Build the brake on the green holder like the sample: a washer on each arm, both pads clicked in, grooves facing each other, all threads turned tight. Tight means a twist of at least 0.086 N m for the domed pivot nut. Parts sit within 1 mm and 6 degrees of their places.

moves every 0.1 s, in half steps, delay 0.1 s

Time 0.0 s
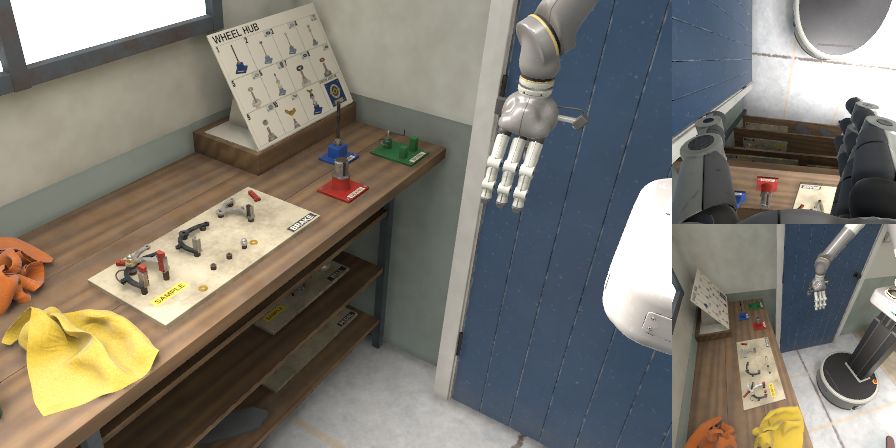C533 R591650523500600500449500414152t500408676i530590678m500590678r470590678e612501469

hold
Ri500503499r500503499
Ri500513494r500513494
Ri500520490r500520490
Ri500528483r500528483
Ri500522485r500522485
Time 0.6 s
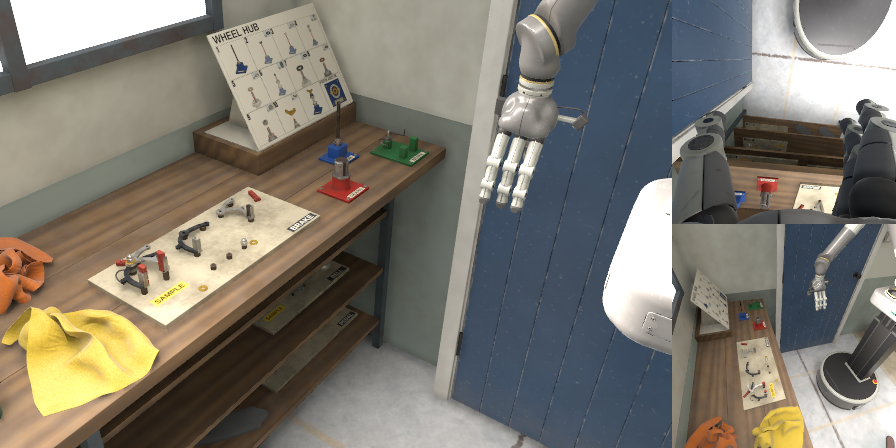C533 R591650523500600500449500414152t500408676i530611668m500590678r470611668e612501469

Ri500512491r500512491
Ri500506495r500506495
hold
Rt500501500m500499500
R492500489t500509500m500491500
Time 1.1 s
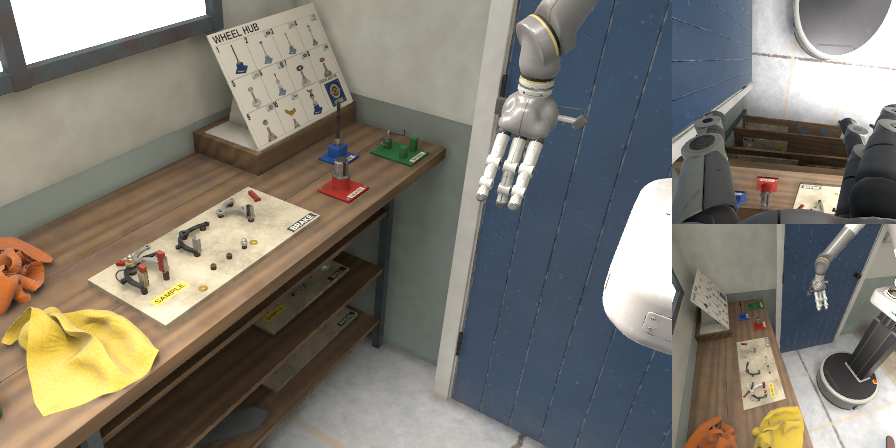C533 R591650523500600500449500414152t500407676i530623658m500590678r470623658e612501469

R476498472t500512500m500488500
R458496453500496500500t500511499m500489499
R447496437500492500500t500509499m500490499
R436496423500486500500t500508500m500489500
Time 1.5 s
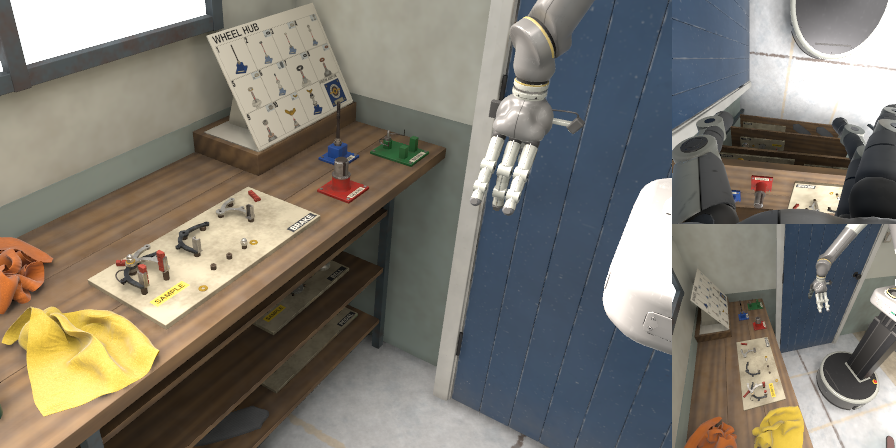C533 R586650517500600500450500414136t500418676i530623658m500578678r470623658e610499466

R426496413500480500500t500507500m500488500
R421496408500472500500t500507500m500488500
R420494406500464500500t500507500m500488500
R423494407498460500500t500507500m500488500
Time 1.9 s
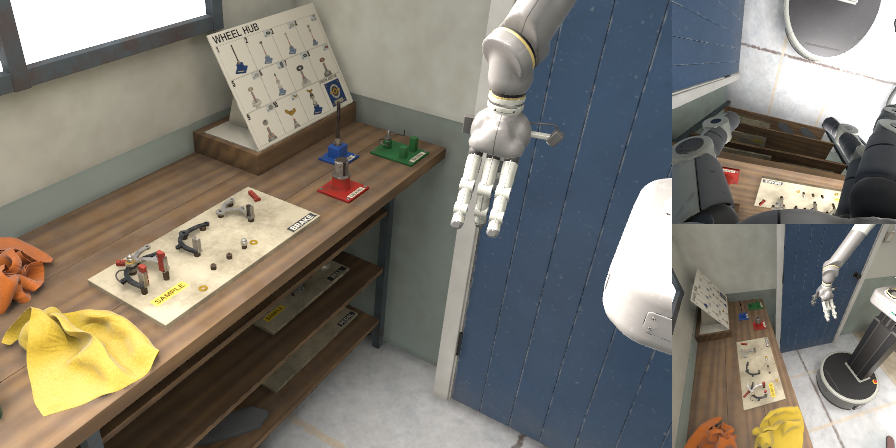C533 R568649495500600501467501406111t500428676i530623658m500562678r470623658e600494456

R423496407498458500500t500508500m500488500
R420496406498458500500t500509500m500488498
R418494406498458500500t500510499m500488492
R420496406498456500500t500510500m500488487
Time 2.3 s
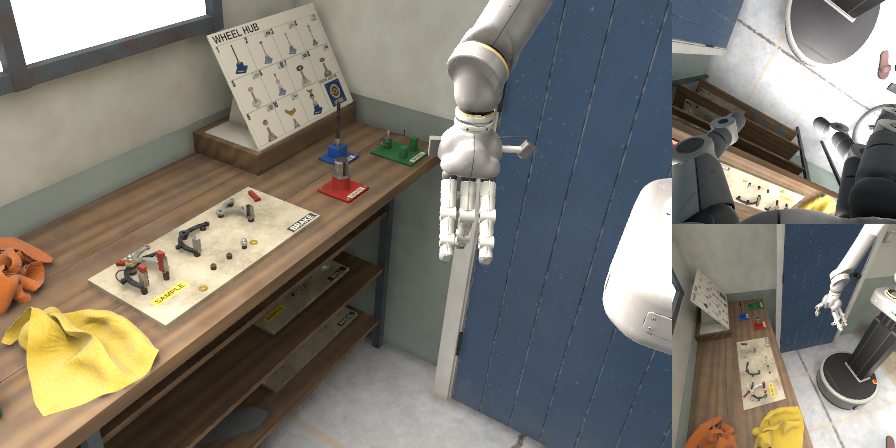C533 R552648477500600500495500400091t500435676i530623658m500550678r470623658e594493451

R423496407500458500500t500510500m500488485
R423496407500458500500t500510500m500489490
R421496408498458500500t500509498m500490495
R421496408498458502500t500511490m500492498
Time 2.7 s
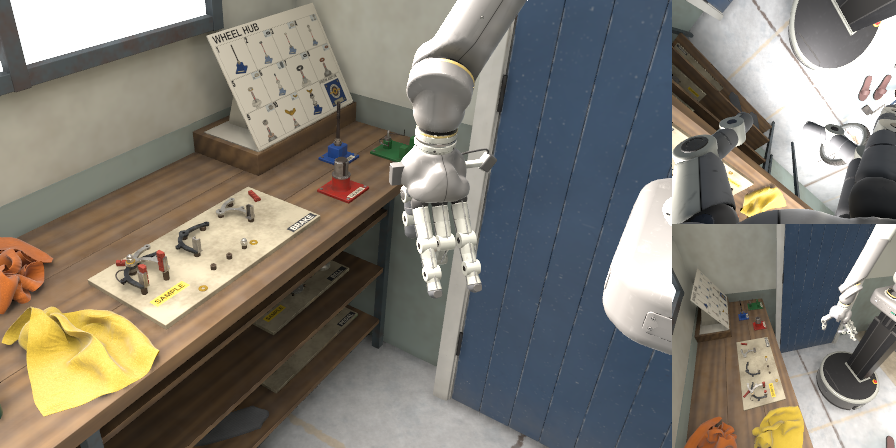C533 R533647453501600501532500405061t500448676i530623658m500532661r470623658e582494443

R421496408498458502500t500512486m500495499
R420494406498458500500t500512484e451516477
R421494408498458500500t500511489
R421496408500458500500t500508495
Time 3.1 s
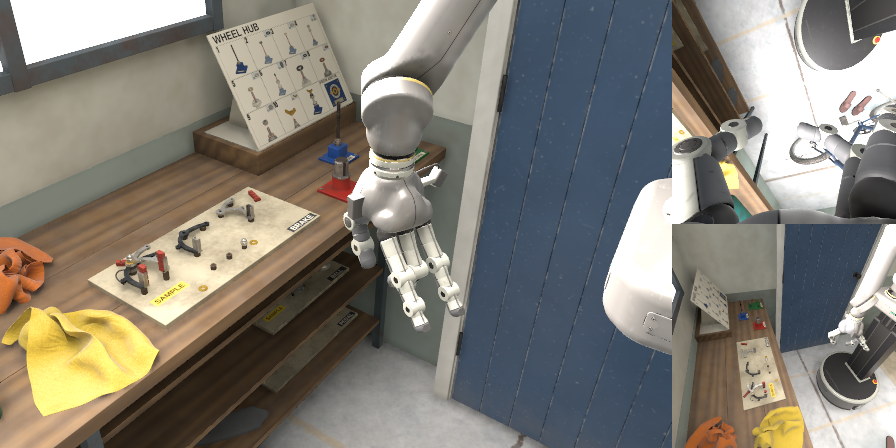C533 R515646432500600500561500421039t500463661i530623658m500526660r470623658e571497438

R423496407500458502500t500506499
R420496406498458502500t500495505m500499500
R421494408498458500500t500502501i500499501m500489496r500499501
R421494408500458500500t500504499i500501498m500500501r500501498
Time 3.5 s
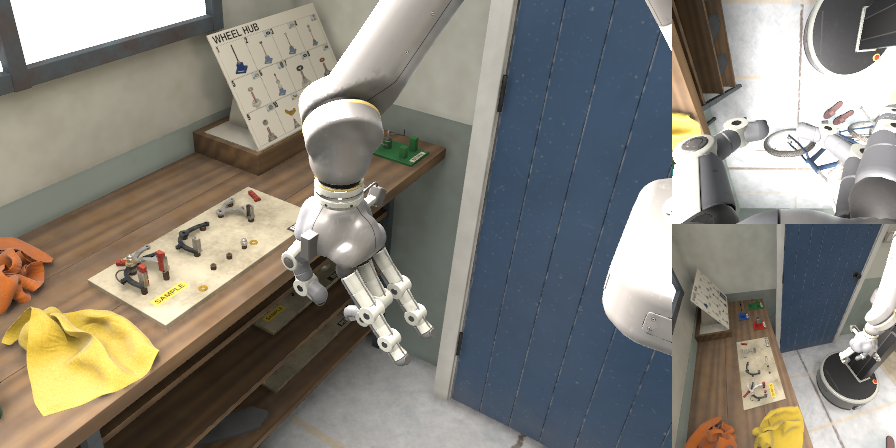C533 R497645411500600500584500445034t500467659i530623658m500525660r470623658e558504434

R421496408500462502500m500502501
R425496407498470502500t500503499i500503497r500503497
R428496414498478502500i500503497r500503497
R437496427500484502500i500503497r500503497
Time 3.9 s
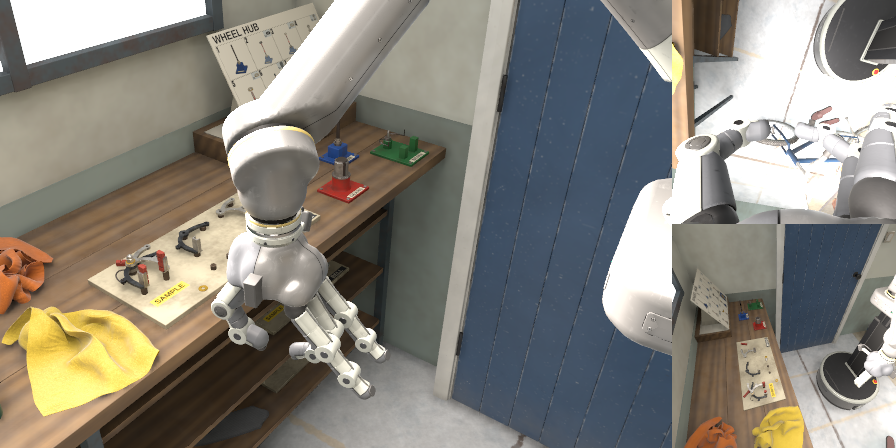C533 R482644392501600500594499467029t500471658i530620661m500524660r470620661e549511428

R447496437500492502500i500503497m500501500r500503497
R457498449500496502500i500503497r500503497
R470498463i500503497r500503497
R482498479
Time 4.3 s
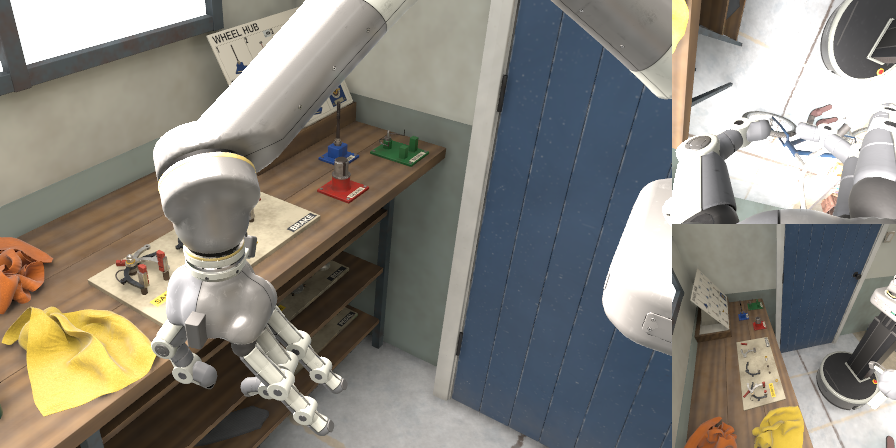C533 R470643378500600501597500475030t500472658i530619662m500525660r470619662e540519420

R493498493498500500500i500503497r500503497
Ri500503497r500503497
Ri500503497r500503497
Ri500504496r500504496
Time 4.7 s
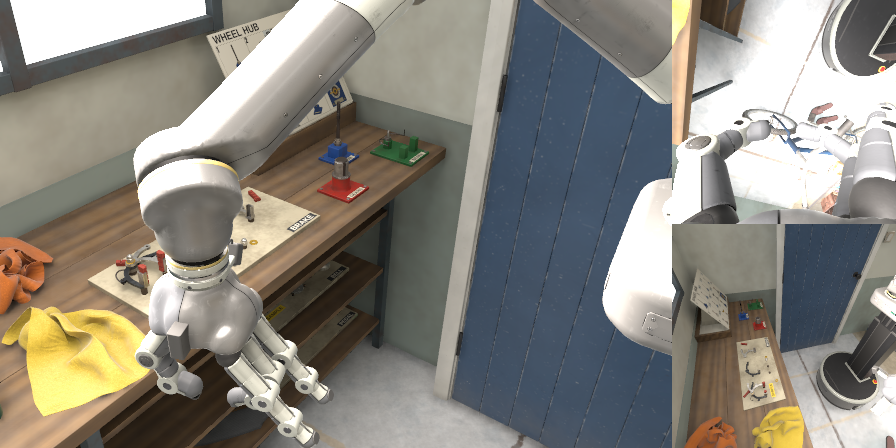C533 R467643375500600500597500475030t500472658i530617664m500526660r470617664e539521418

R500500500 B501500497
Ri500506495r500506495 B503500490
B506500480
R499500504 B510500470
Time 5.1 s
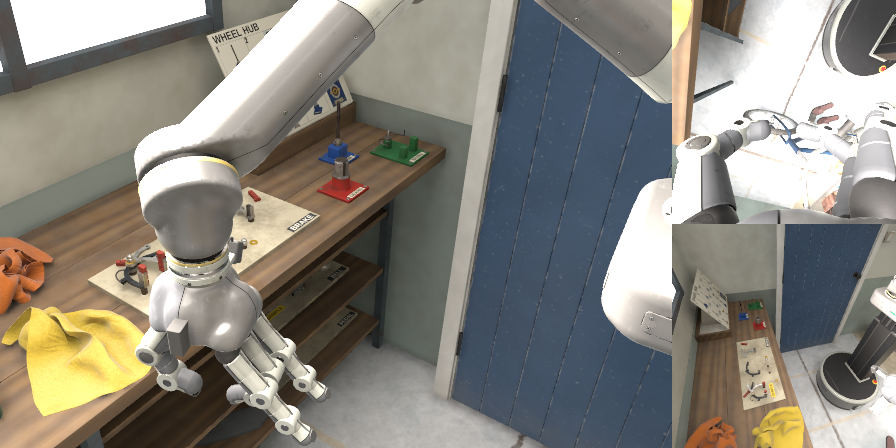C533 R466643378500600500596500473030t500472658i530616664m500526660r470616664e538521422

Ri500505496r500505496 B513500461
Ri500505496r500505496 B515499453
R500500502i500505496r500505496 B518499445
R501500504i500504496r500504496 B520499439
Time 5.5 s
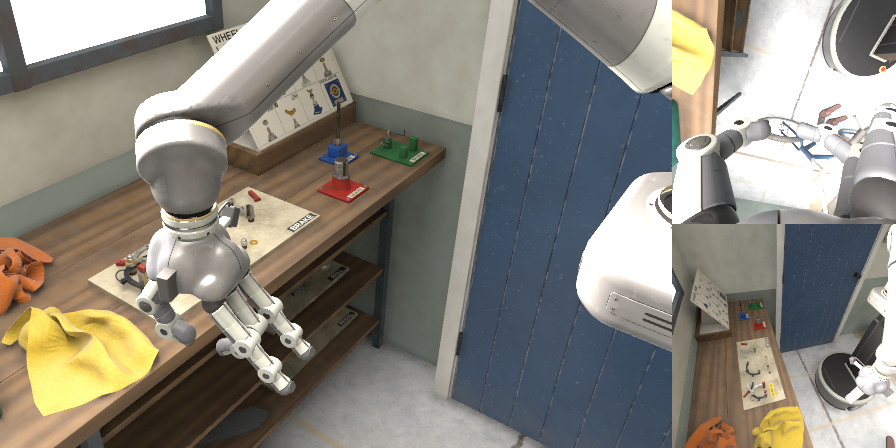C533 R460643404500600500592500461030t500472658i530621660m500526660r470621660e537521439

Ri500503497r500503497 B522499433
B523498428
B524498425
B525498424
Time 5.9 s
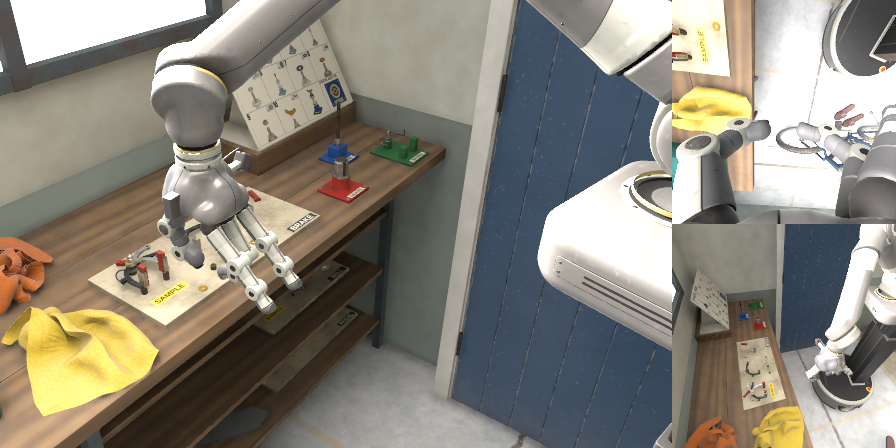C533 R456643441500600500583500445030t500472658i530624657m500526660r470624657e538521458

B526498423
B525498423
B525498424
B524498428
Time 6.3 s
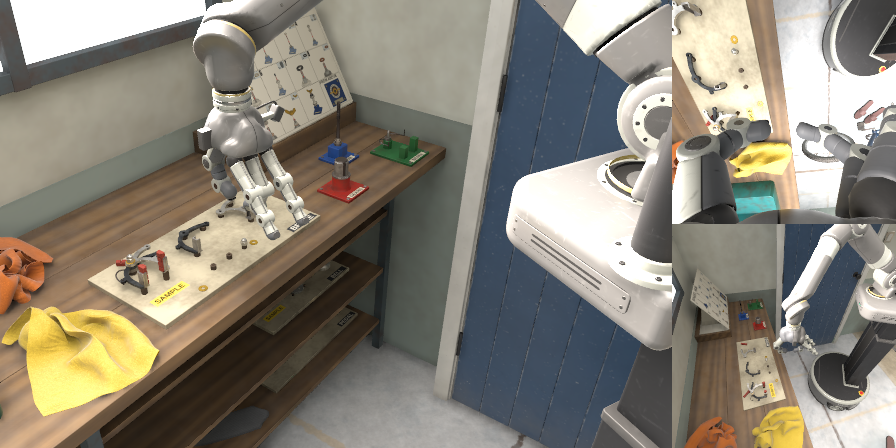C533 R464643494500600500565499424030t500472658i530624657m500526660r470624657e549521492

B522498432
B520498438
B519499443
B517499451
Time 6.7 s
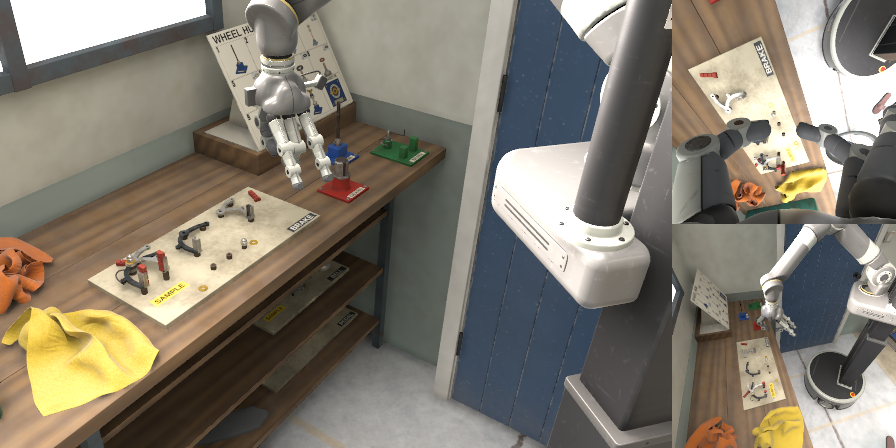C533 R479643533500600499548499412030t500472658i530624657m500526660r470624657e561521512

B513499458
B510499466
R499498496 B508499475
B505499485
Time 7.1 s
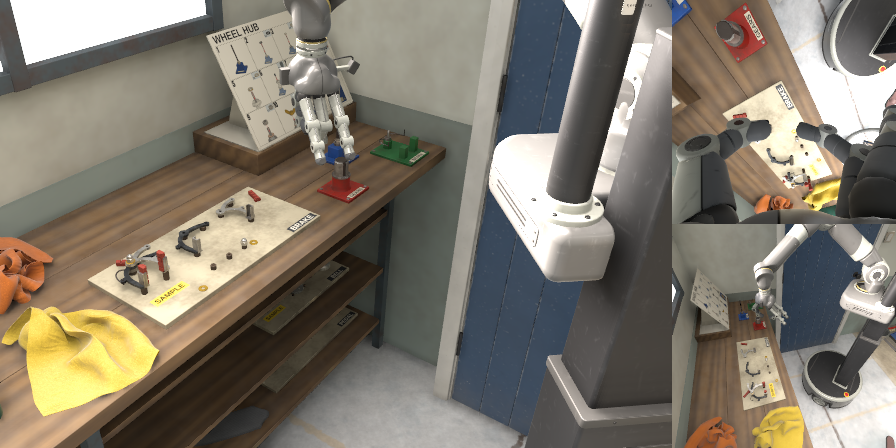C533 R492643553500600499537500407030t500472658i530624657m500526660r470624657e569521522

R497500496 B502499496
B504499507
B511500520
B518500536
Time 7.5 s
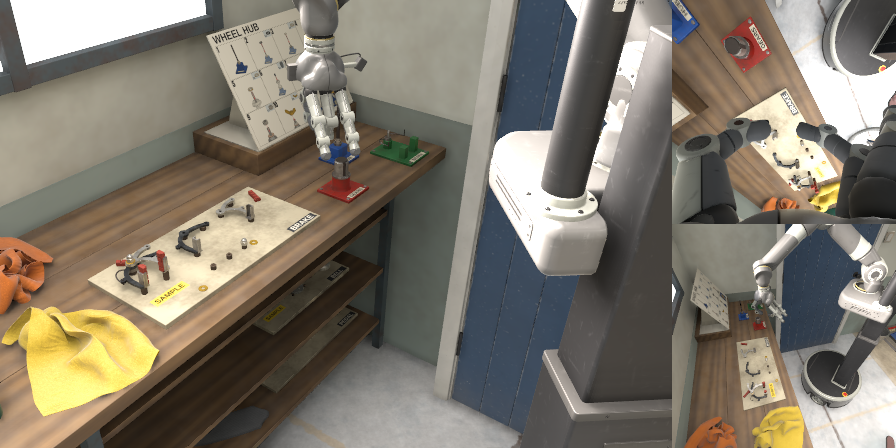C533 R492643555500600500537500407030t500472658i530624657m500526660r470624657e568521524

R498502502 B524500549
R498500498 B530501560
R497500496 B534502570
B536502575
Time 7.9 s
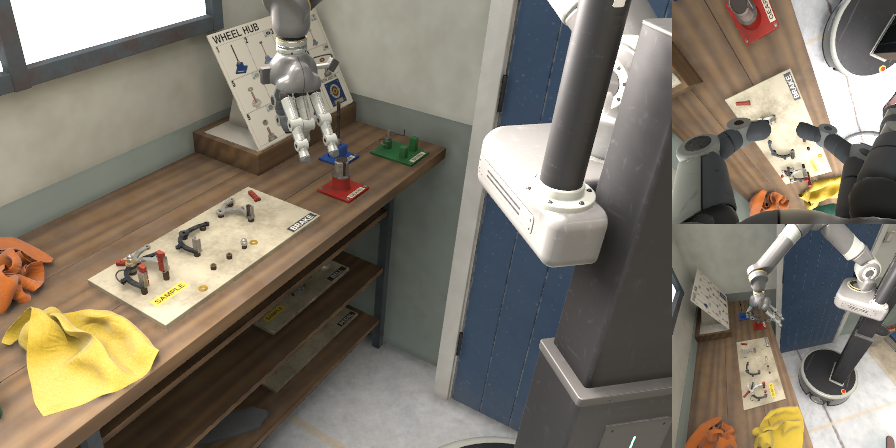C533 R474643548500600500550500414030t500472658i530625657m500526660r470625657e552521528

B537503576
B538503577
B536503573
B533502566
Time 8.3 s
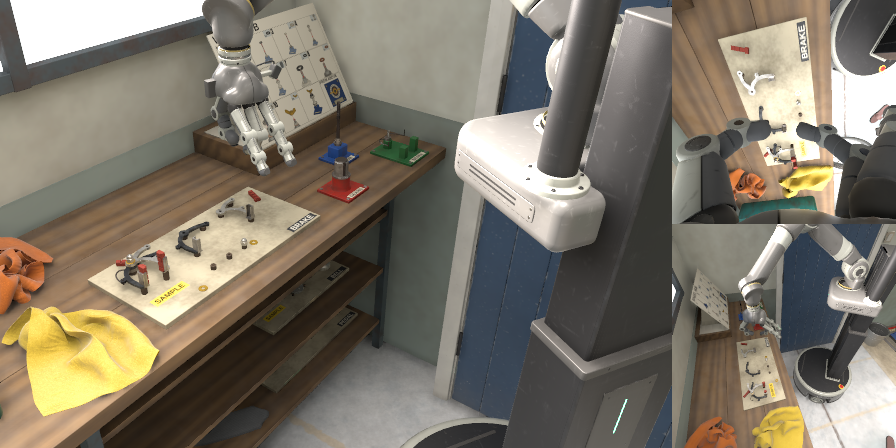C533 R449643531500600500568500427030t500472658i530625657m500526660r470625657e530521530

B529502557
B524502548
B517501535
R502498502 B510501519
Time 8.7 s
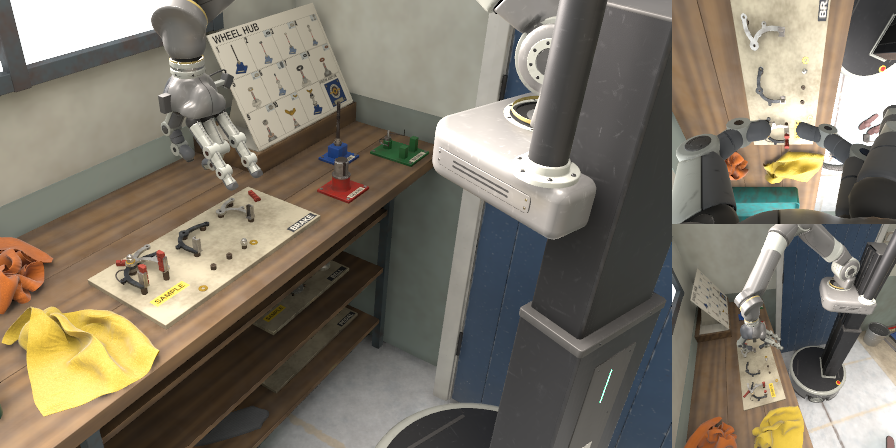C533 R434643515500600500580500439030t500472658i530625657m500526660r470625657e516521528

R503498504
R503498504
hold
hold
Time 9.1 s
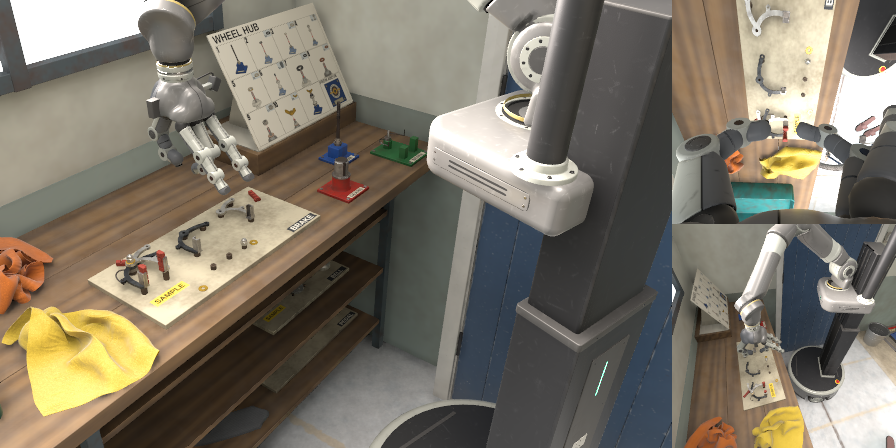C533 R433643514500600500581500441030t500472658i530625657m500526660r470625657e515521528

hold
R500516500t500501500m500499500 B500500500
R500536500t500503499i500497502m500495498r500497502
R500560500t500501499i500500501m500498499r500500501
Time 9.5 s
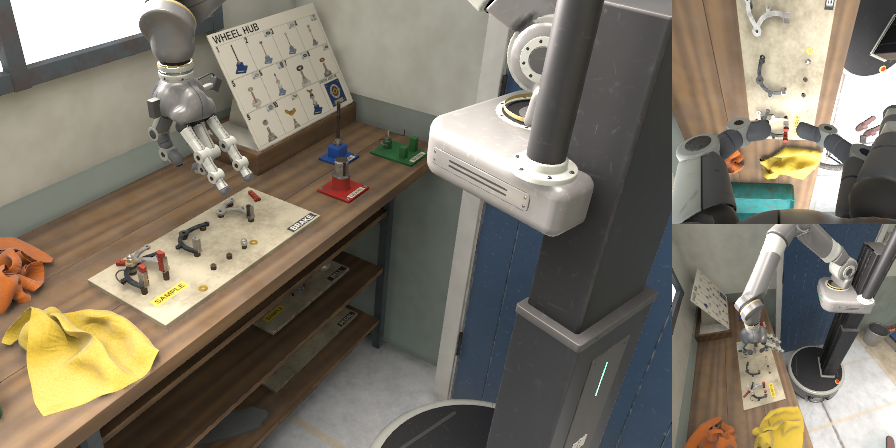C533 R433645514500600500581500441030t500472658i530624657m500525660r470624657e514523528

R500576498500498500500t500501500i500501499m500501500r500501499
R500586498m500502501
R500592500
R500586500
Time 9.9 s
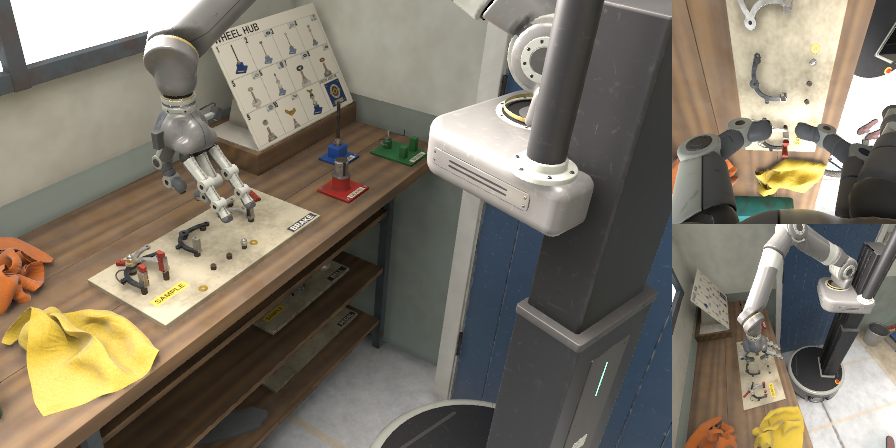C533 R432663514501600500581499442028t500473658i530624657m500524660r470624657e507534529

R500574500502498502500
R500556500
R502542498
R500522500
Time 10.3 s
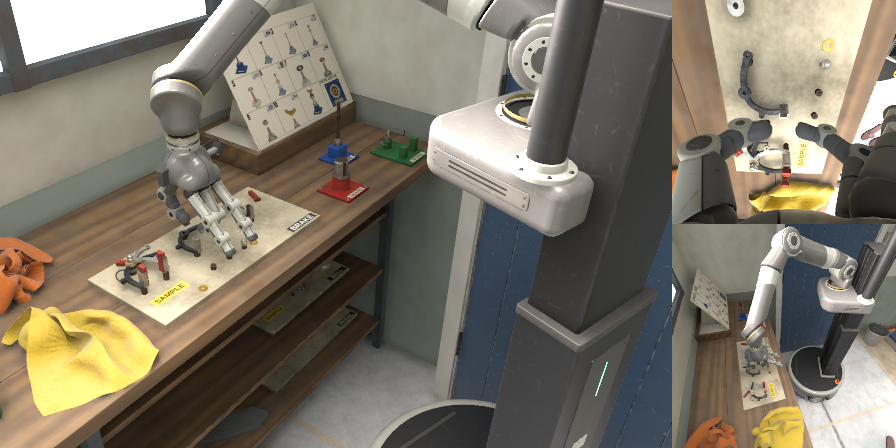C533 R432677513501600500582500442028t500473658i530624657m500525660r470624657e503541529

hold
hold
hold
R502508500498500500500
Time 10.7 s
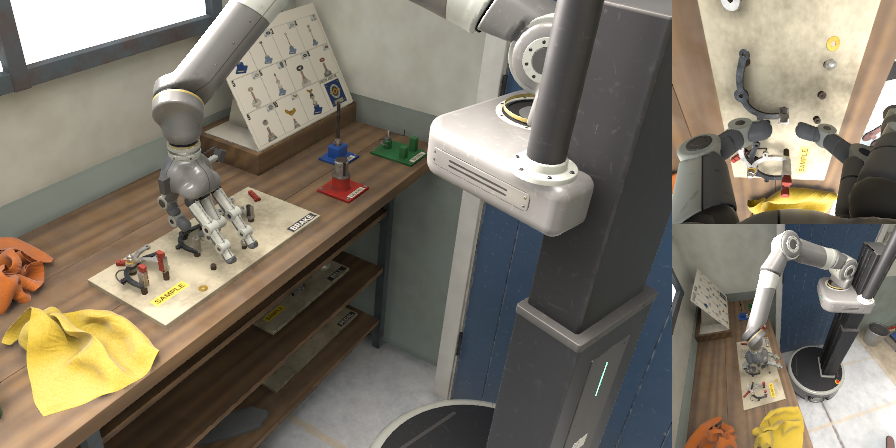C533 R432680513500600501582500442028t500473658i530624657m500525660r470624657e502543529

R502518500
R500522500
R500522500
R502520500
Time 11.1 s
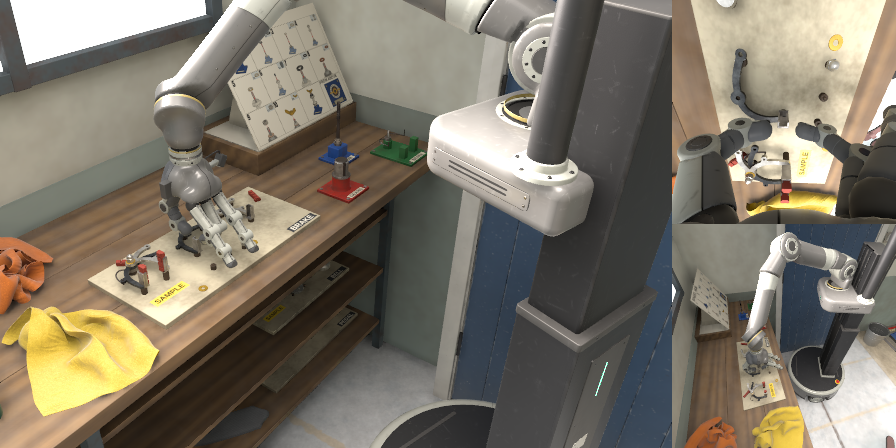C533 R432684513500600500582500442028t500473658i530624657m500525660r470624657e501546529

R502516500
hold
R500502500
hold
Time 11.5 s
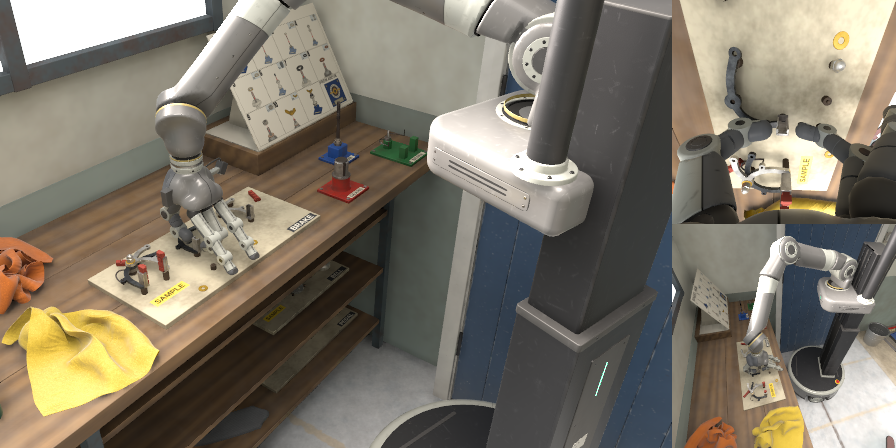C533 R432687513500600500582500442028t500473658i530624657m500525660r470624657e501548529

Rt500505500m500495500
hold
Rt500505500m500495500
Rt500503500m500495500
Rt500503500m500495500
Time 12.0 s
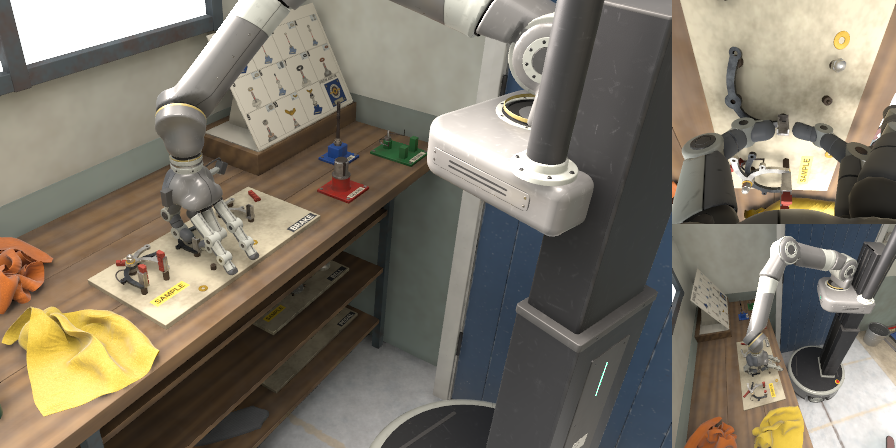C533 R432687513500600500582500442018t500478658i530624657m500520660r470624657e501548529

Rt500503500m500495500
Rt500504500m500495500
Rt500499500m500499500
Rt500503497i500497503m500493496r500497503
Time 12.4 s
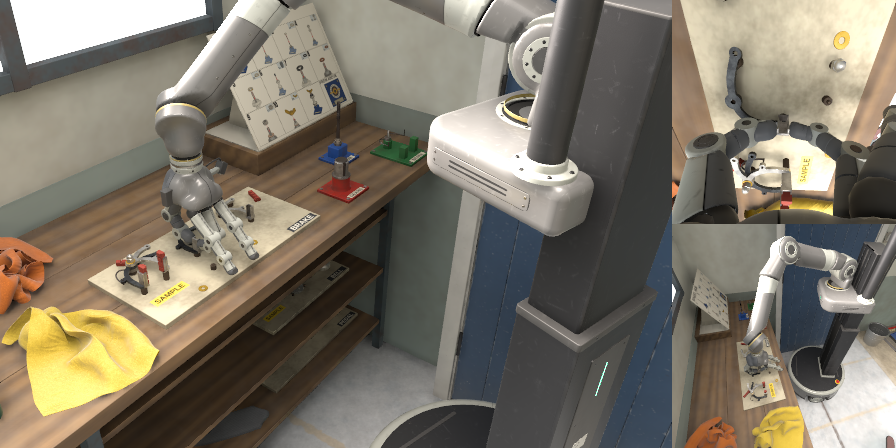C533 R432687513500600500582500442012t500480659i530624657m500515661r470624657e501548529

Rt500508494i500494505m500485491r500494505
Rt500512493i500493506m500481488r500493506
Ri500492506r500492506
Rt500512494i500492506m500481489r500492506
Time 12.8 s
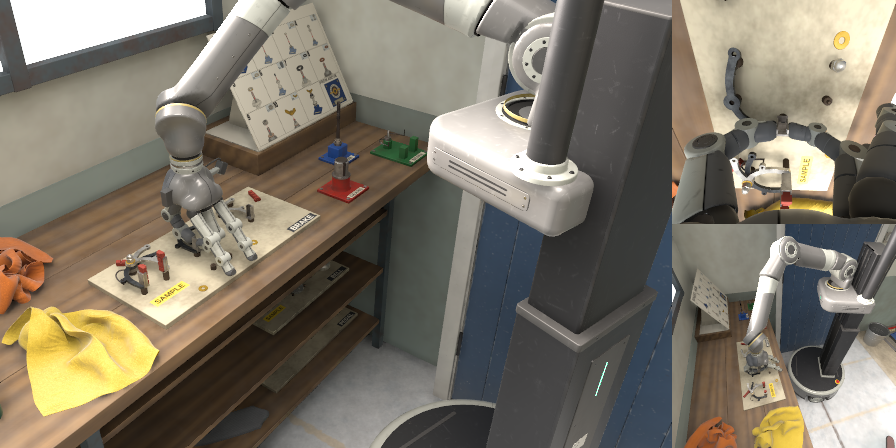C533 R432687513500600500582500442009t500481657i530618663m500513659r470618663e501548529

Ri500492506r500492506
Ri500492505r500492505
Ri500492505r500492505
Ri500492505r500492505
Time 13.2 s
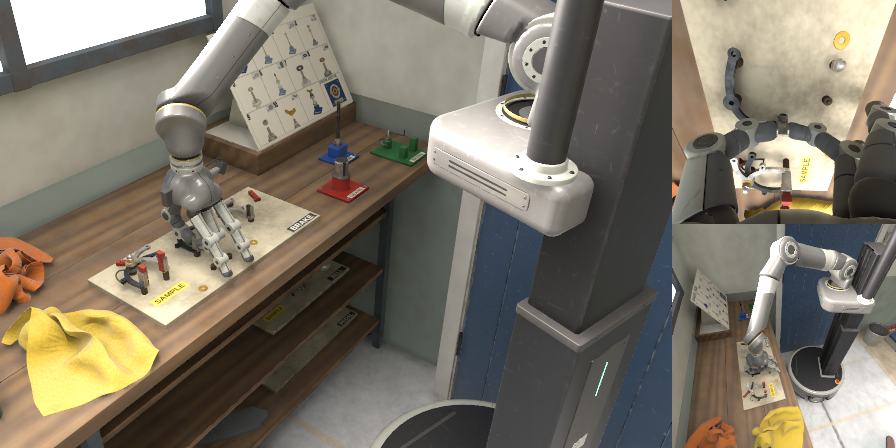C533 R432687513500600500582500442008t500481657i530608669m500513659r470608669e501548529

R502492502i500492505r500492505
R503476504i500492504r500492504
R513460512500502500500
R528452529500504500500i500495502r500495502
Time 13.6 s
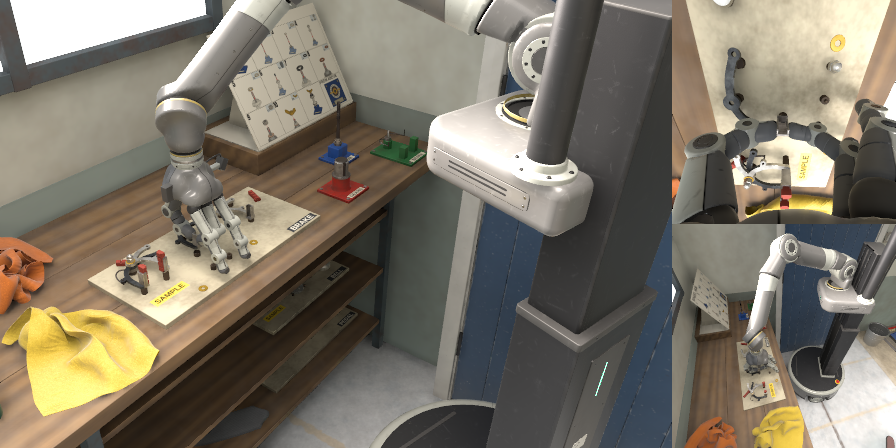C533 R434682515500600500581500442008t500481657i530598675m500513659r470598675e503544530

R548454548500518500500
R564456565500540498500
R571460572500564498500
R571466570500584498500
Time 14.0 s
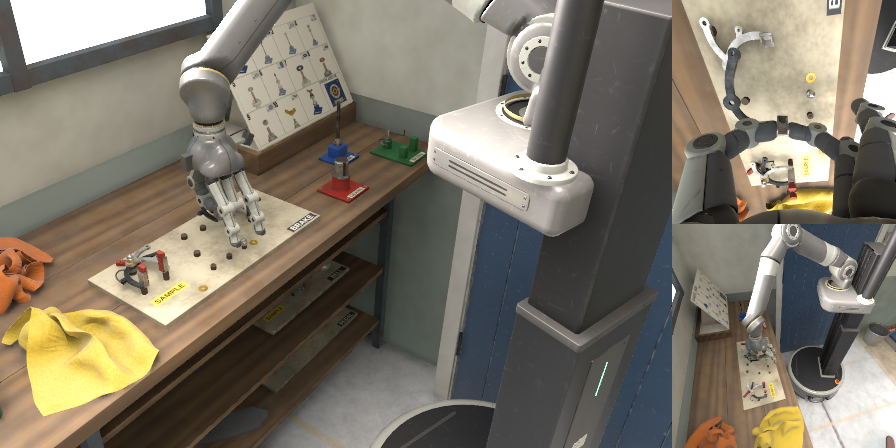C533 R446672528500600500560500420008t500481657i530596676m500513659r470596676e513530536

R563474563500594498500
R556480556500598498500
R551484551500598498500
R548486550500598498500
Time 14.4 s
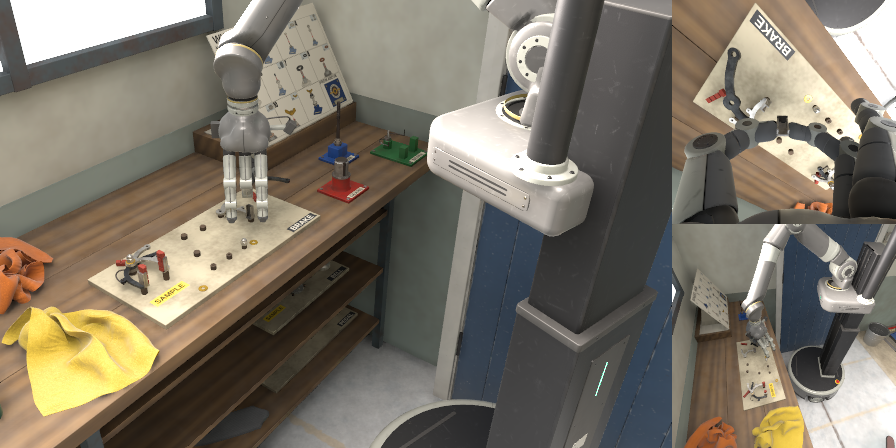C533 R458668539500600499499499400008t500481657i530596676m500513659r470596676e520523537

R548488550500596498500
R550490549500596500500
R550490549500596500500
R550490549500596498500
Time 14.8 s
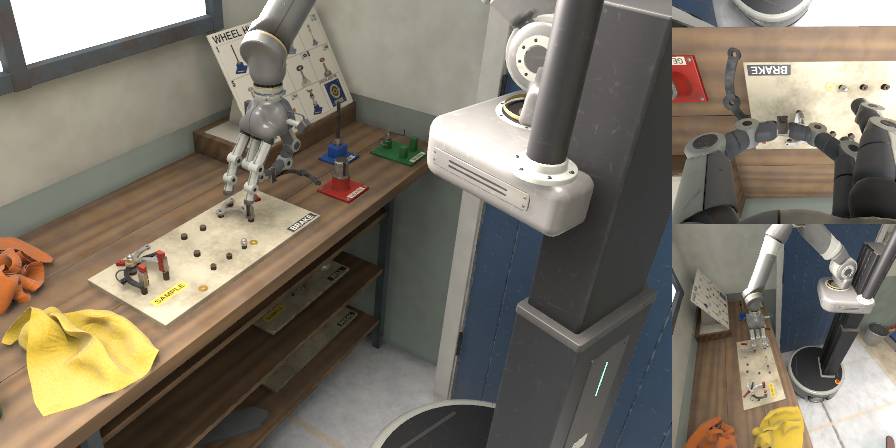C533 R471665552499600499424499435008t500481657i530596676m500513659r470596676e526515536

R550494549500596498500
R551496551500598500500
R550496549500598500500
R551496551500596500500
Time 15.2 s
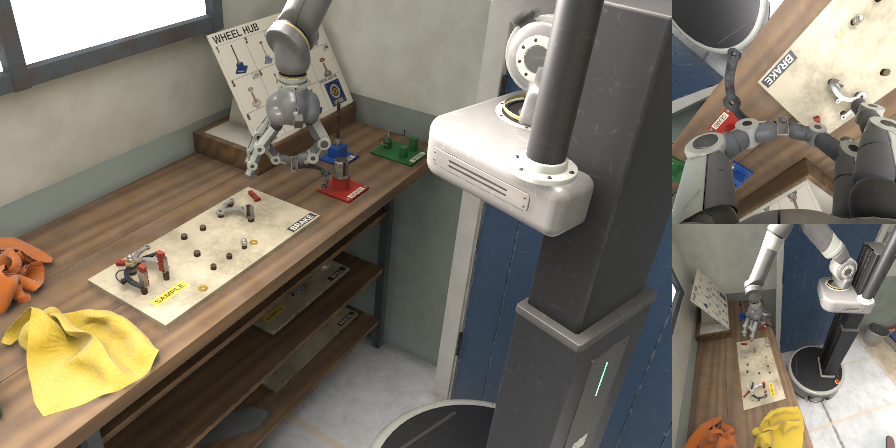C533 R480664562499600499400499497008t500481657i530596676m500513659r470596676e528513535

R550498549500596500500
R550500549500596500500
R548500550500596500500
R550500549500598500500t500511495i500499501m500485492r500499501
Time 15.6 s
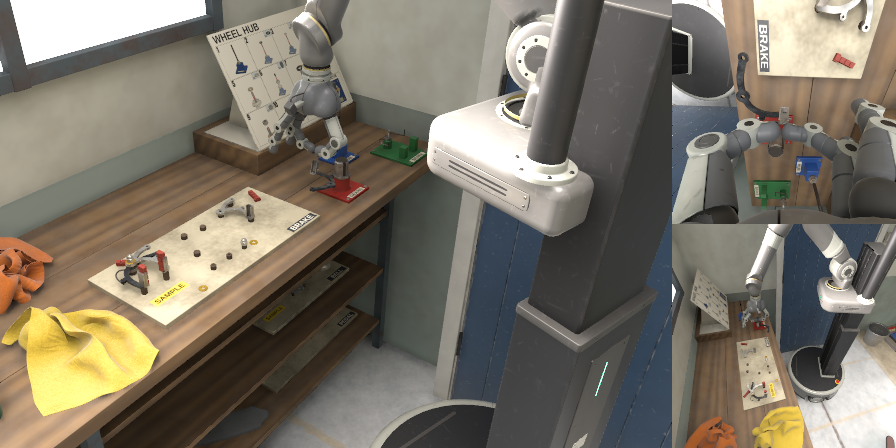C533 R492664573498600500425499566000t500486655i530596676m500504654r470596676e530511535

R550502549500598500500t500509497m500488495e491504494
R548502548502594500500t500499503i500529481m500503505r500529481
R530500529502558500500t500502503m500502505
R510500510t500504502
